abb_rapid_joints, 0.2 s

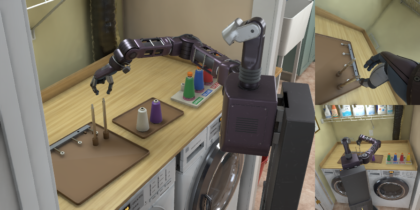R joints 93 51 -83 95 71 -64 33, 593 -191 223, 6 1 -100, 97 24 7, 29, tips 13 19 104, 20 61 106, 5 60 105, -8 34 55, -18 32 50. Torso joints 830. Base. Camera 107 1213 1054, 16 -84 -52, -98 -19 0
MoveAbsJ [93.2,51.4,-83.1,95.0,71.5,-64.1,33.0], vmax, fine, tool0;
g_MoveTo 29.3;
Set_thumb [12.5,18.6,104.4];
Set_index [20.2,60.5,105.7];
Set_middle [5.1,60.4,105.4];
Set_ring [-8.0,33.8,55.4];
Set_little [-17.9,32.5,50.2];
Set_torso [829.8];
Set_base [0.0,0.0,0.0];

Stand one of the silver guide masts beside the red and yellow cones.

MoveAbsJ [89.9,51.7,-84.0,96.1,68.4,-61.3,34.8], vmax, fine, tool0;
g_MoveTo 28.9;
Set_thumb [12.7,18.3,104.5];
Set_index [19.4,59.6,105.7];
Set_middle [5.1,59.5,105.4];
Set_ring [-8.1,33.9,54.6];
Set_little [-17.8,32.4,50.2];
Set_base [-0.1,0.0,0.0];
